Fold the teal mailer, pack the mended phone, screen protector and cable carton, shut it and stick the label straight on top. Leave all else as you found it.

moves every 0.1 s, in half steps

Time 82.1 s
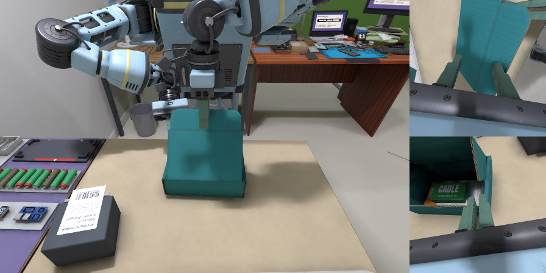C538 R477602373520553418403502477005e398537402 L499573358499599490506510599054e569502392

R503518466492440500495e410510563
R514520457494458500500e449522540
R520524453498476500500e485530515
R519530461502488500500
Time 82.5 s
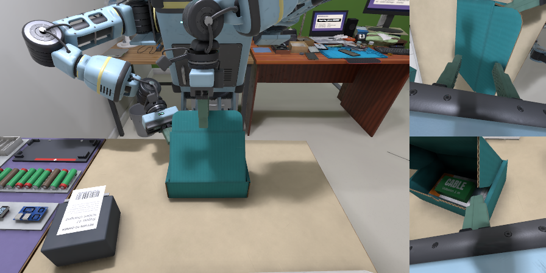C538 R479605366545549426415499448000e386540411 L499572359500599489506511599054e569502392

R509532476
R503534484
hold
R494522490
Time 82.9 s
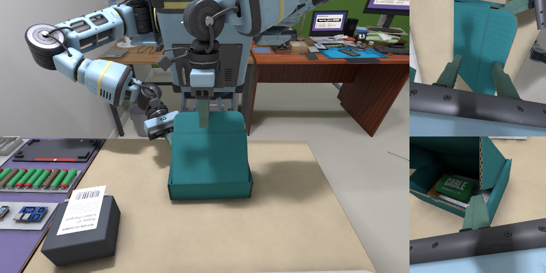C538 R481607364548549427416500445000e387542411 L499573359499599490506510599054e569502392

hold
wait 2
L500502494
L500504492
hold
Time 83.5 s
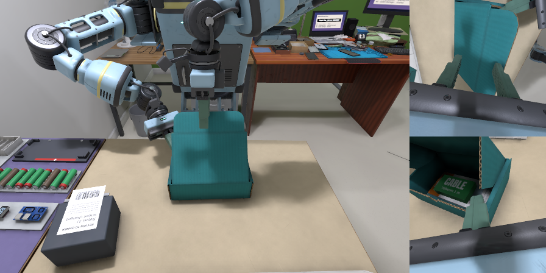C538 R481607364548549427416500445000e387542411 L499573358499599490506510599054e569502392

hold
R494502490502494502500 L498502496
R496490488502486502500 L500502494500498500500
R505496474502490500500 L510502488500490500500
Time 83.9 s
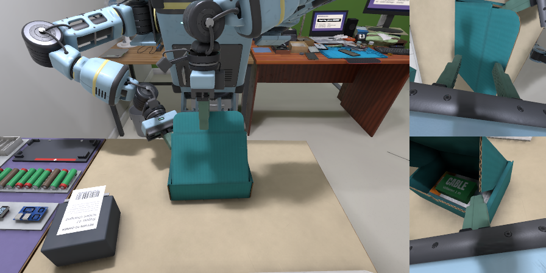C538 R481606363552550430420500440000e386540411 L499573358499599490505510599054e569502392

R515510467502496500500 L521500481500484500500
R517518477 L519500485500488500500
R510516490e514506491
R500512498500500500500
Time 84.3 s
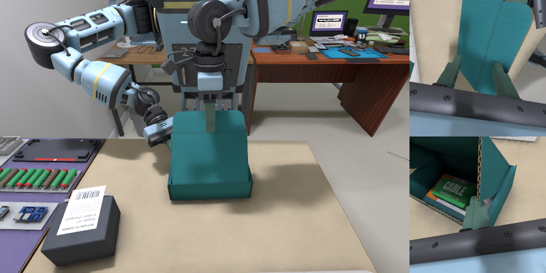C538 R483608359552550431421499439000e389541409 L502573355500599490498510599054e571502392

hold
hold
hold
L498512510
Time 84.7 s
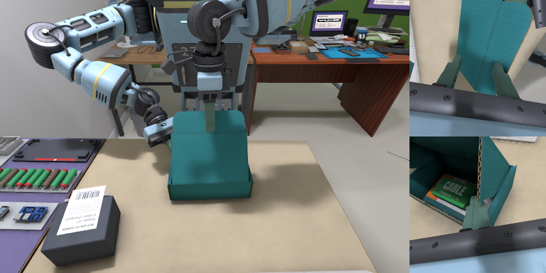C538 R483608359553550431421499439000e389541409 L502573356500599490498510599054e571502392

L499522522498498500500
L499532526
L499534520500500500500
L498542512e496510496
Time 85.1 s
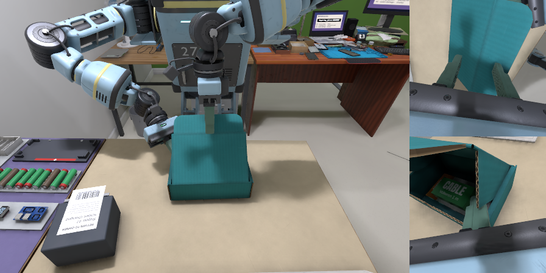C538 R483608359553550431421499439000e389541409 L502579361500599489497511599054e572503392

L498546504
L500544496
L499540486500500500497
L499534480
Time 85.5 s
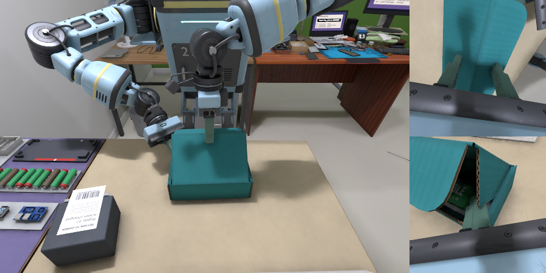C538 R483608359553550431421499439000e389541409 L502586360500600491497509600052e570507390

L499530476496500500492
L499528480488500500500
L499528484480500501492
L500522488470500499500
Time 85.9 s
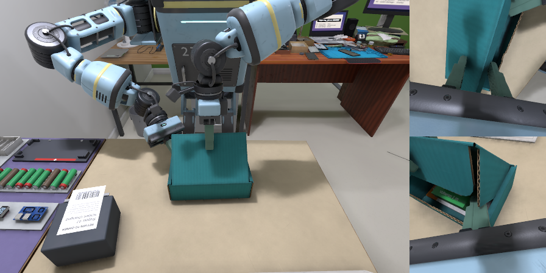C538 R483608359553550431421499439000e389541409 L502591358500598481497519598038e570509390

L500516488464500499493e484472509
L500512488466500499500
R498506500 L500510490474500499500
R488494510 L502508490486500499500
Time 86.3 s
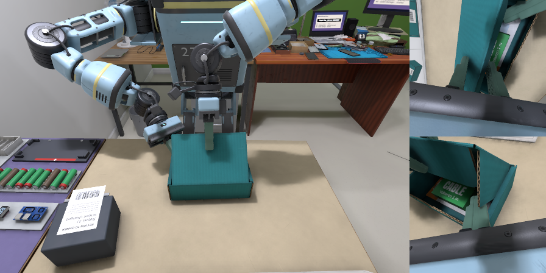C538 R483608359553550431421499439000e389541409 L502592356501592460497540592032e567503391

R477480525
R459470538
R446466542500498500500 L500504498
R425468529 L500512504496500500500
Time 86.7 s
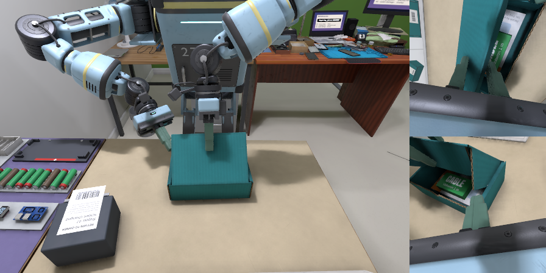C538 R473602367553550432421499438000e380537417 L502592356501591459497541591032e566503391

R410468509496498504510 L500522510492500500500
R406478490487496521507e443482578 L501530514
R415490473477492537504e466494555 L501532514
R428502461470490549500e481502531 L500532512
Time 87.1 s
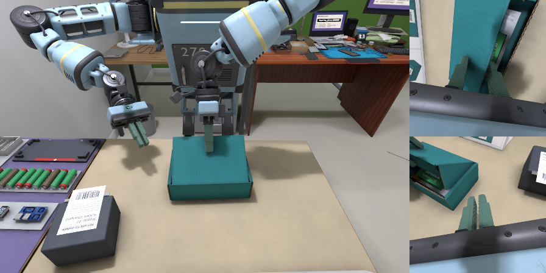C538 R454598364546551428426477437010e368533433 L502597359501590456497544590033e565505391

R440506456468490555509e493512514 L500530508
R446510456468490555500e496514506 L500526504
R448510456468488555505e498510502 L502518500
R446510456466488555500 L502514498
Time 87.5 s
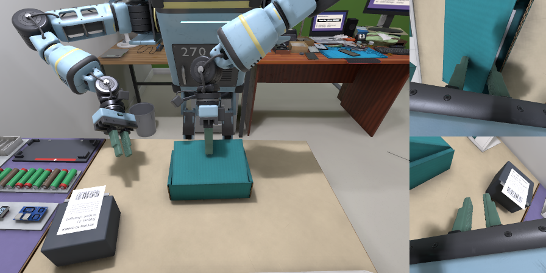C538 R442599355532549419450436442020e367535435 L502601361501590456497544590033e564507390

R446506456466490555505e502516500 L502510498502500498536
R448506458466490555500 L500516512
R448508458468490555505 L501524526500500500537
R450506458468490555500 L501526522496500500500
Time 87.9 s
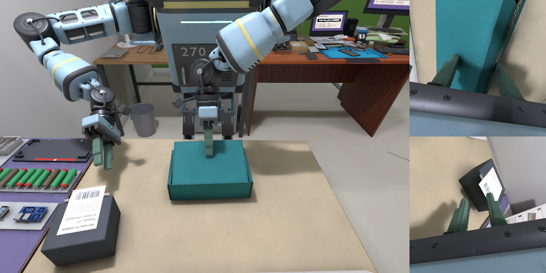C538 R431601346521538410486410459030e367538434 L502603365501589455497545589069e563508390

R454504460468490551500e502522500 L500528512494500498500
R471504475481494533500 L500530504492500498500
R488502492 L500530502492500500500e482516497
R498498500498500500500 L500528500
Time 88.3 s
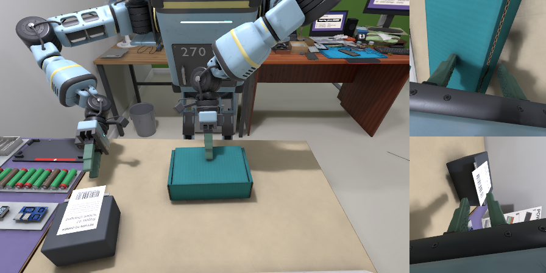C538 R426601341517531407506405469030e367541434 L502609366501586450497550586071e559511389

L500522500
L500514500
L502502500
L506466500504500500500
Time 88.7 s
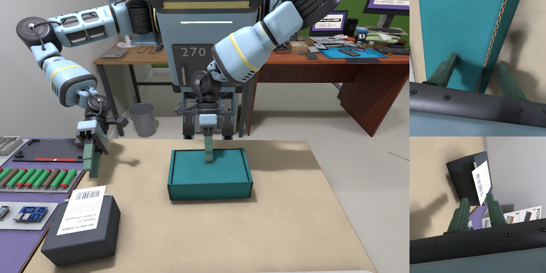C538 R426601341518531407506405470030e367541435 L502611366501587450498550587070e559513389

L514428495508500500500
L533424477516500499500
L552446456526500499493
L564460442532498501500
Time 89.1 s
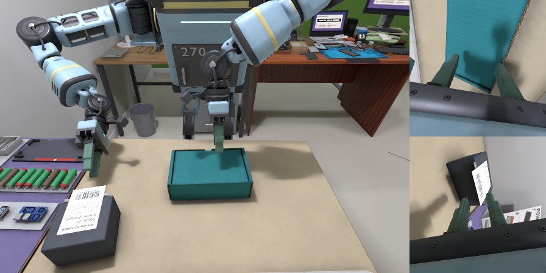C538 R426601342518531407506405470030e367541435 L510596360501593463498537593063e571504392

L566464439534498501494
L568476445532500501500e562514506
R500500500 L568490453530502501482e550524502
L565502462526500501500e538532499
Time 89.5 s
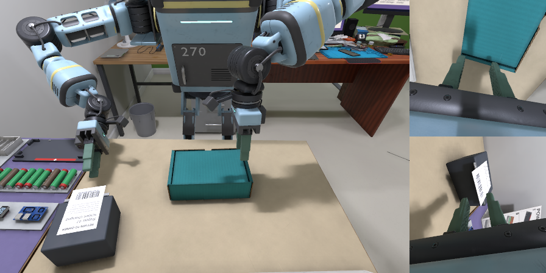C538 R426601341518531406506405470030e367541434 L525592348500599485497515599039e584506393

L559510468522500501476e528532497
L553514472520500499500e518528495
L549510474518500499475
L531510485512500500500
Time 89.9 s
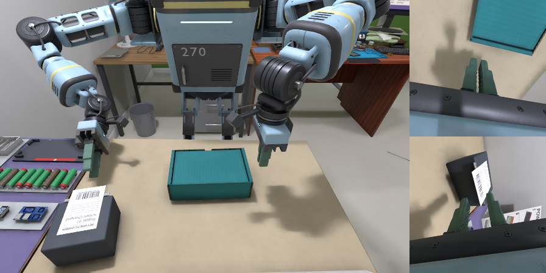C538 R426601341518531407506405470030e367541434 L536595343500600500497500600000e589513392

hold
hold
hold
hold
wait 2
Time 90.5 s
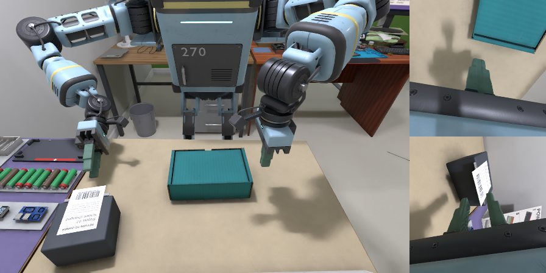C538 R426601341518531407506405470030e367541434 L536595342500600500497500600000e589514392

L500500502
L500498504
hold
hold
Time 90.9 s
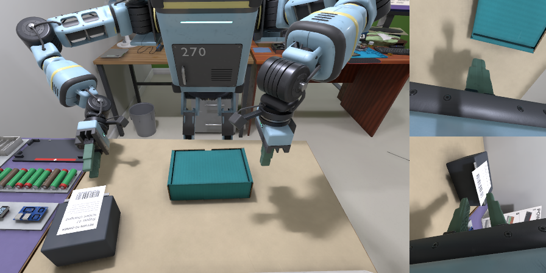C538 R426601341518531407506405470030e367541434 L536594343500600500497500600000e590513392

hold
R507508474500500500497
R514512449500500500496
R514512445
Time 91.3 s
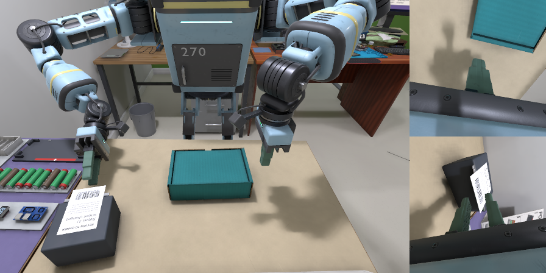C538 R428603335518531406506405470026e370542430 L536594343500600500497500600000e590514392

R508508460
R503502478
hold
hold
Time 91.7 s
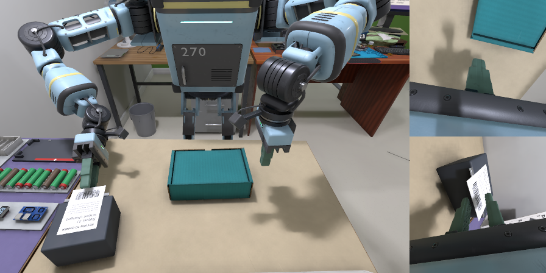C538 R429603330518531407506405470026e372543426 L536594343500600500497500600000e590514392

R500500500500500500496
R500500500
R500500500500500500478
hold
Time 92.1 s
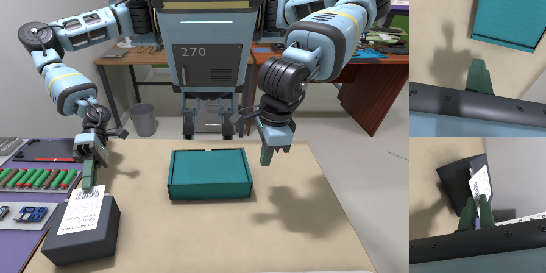C538 R429603330518531407506405470002e372543426 L536594343500600500497500600000e590514392

hold
hold
R500508502
hold
hold
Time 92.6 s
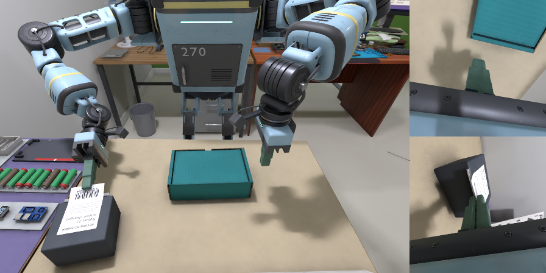C538 R429602330518529406506404471000e372543427 L536594343500600500497500600000e590514392

R500484506e496478502
R501458514
R503434532
R512434546502502500500
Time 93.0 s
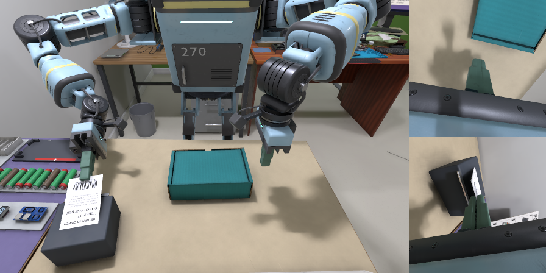C538 R429594333518531406506405470000e370538429 L536594343500600500497500600000e590513392

R546452546500504500500
R582478541500508500500e526492459
R603494534500508502500e549502430
R607498532500510502500e565510419
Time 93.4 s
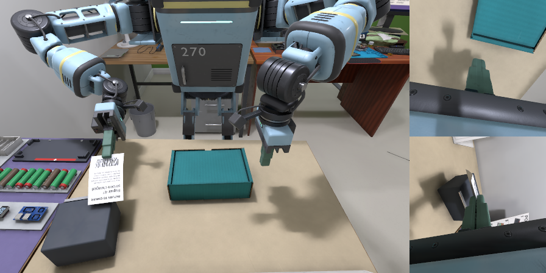C538 R444588342513531406505405469000e374535423 L536594343500600500497500600000e590514392

R607500532500510500500e579518417
R605502532500510500500e585524421
R607502532500508500500e595528426
R607502532500508500500e604530434
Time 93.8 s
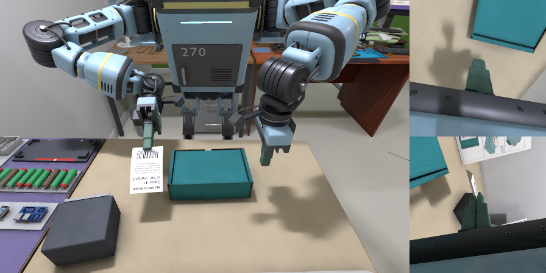C538 R467588350507531405503405469000e392540407 L536594343500600500497500600000e590514392

R607500530500508500500e608530442
R607502530e612532452
R609502530500502500500e613532462
R603506528e607530474
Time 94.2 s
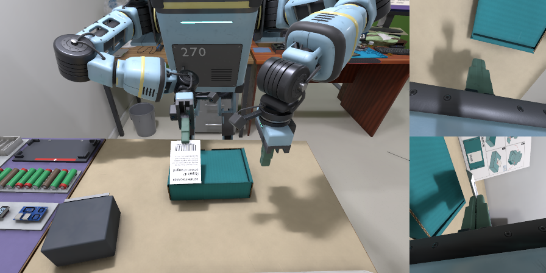C538 R490588356503531405501405469000e416547396 L536594343500600500497500600000e590514392

R579520527e586532487
R549536528e560536498
R523546525e534534503
R507546520
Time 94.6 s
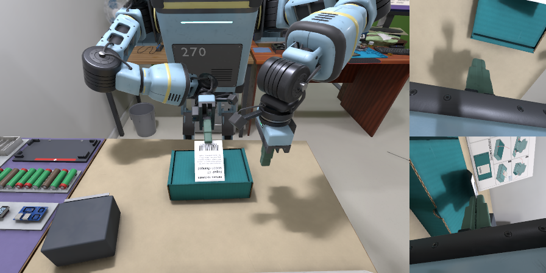C538 R502595362503531405501405469000e429553394 L536594343500600500497500600000e590514392

R499548518
R499544518
R498528512
hold
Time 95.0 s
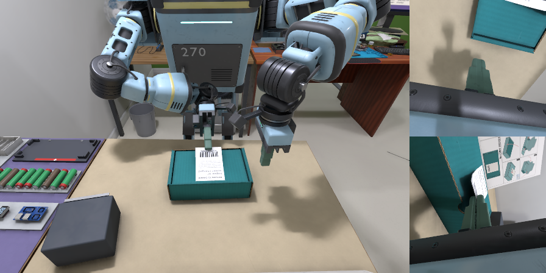C538 R502603365503531405501405469000e431559396 L536594343500600500497500600000e590514392

hold
R500500500
L492502500
L456504498
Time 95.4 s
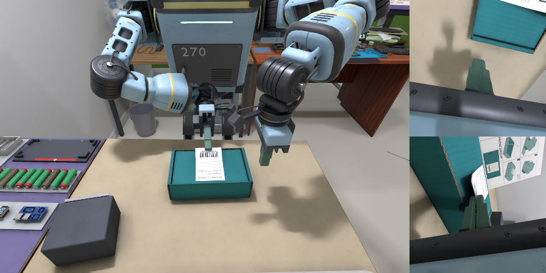C538 R502603365503531405501405469000e431559396 L535595343500600500497500600000e589514392

L416506497e431510481
L394508496e409512479
L392508496e403514484
L394510496e404520490
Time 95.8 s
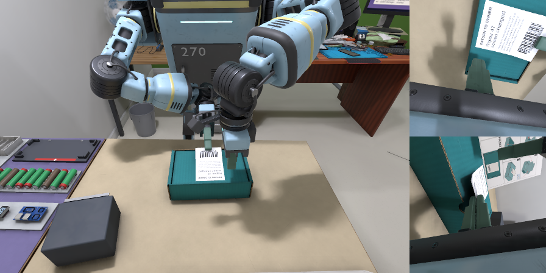C538 R502603365503531405501405469000e431559396 L513596342500600501497500600000e572516388

L398512496
L420530497
L448550498
L476550499
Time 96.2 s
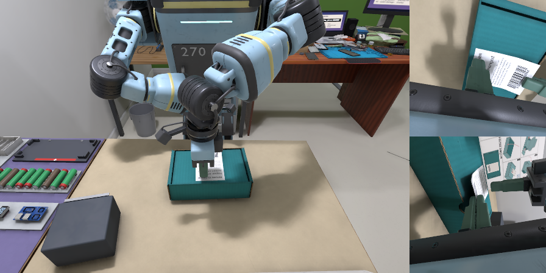C538 R502603365503531405501405469000e431559396 L498604341500600501497499600000e555524387

L492534498
L500516498
R500500500500500500512 L500510500
hold
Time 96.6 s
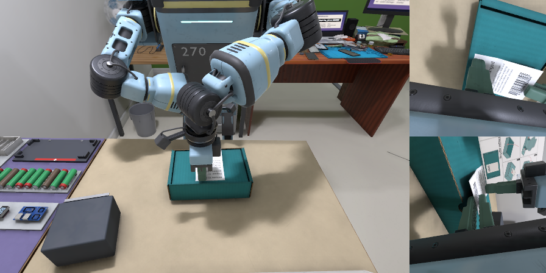C538 R502603365503531405501405469012e430559396 L497606341500600500497500600000e554527387

hold
hold
R500500502
R499494518
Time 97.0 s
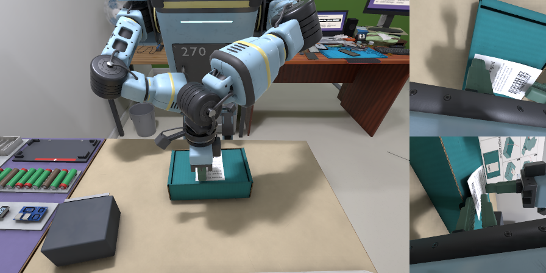C538 R502603366503531405501405469012e431559396 L497606341500600500497500600000e554527387

R499490534500500500510
R499494536
R499506528500502500518e512508502 L500510502
R498516506 L499510522
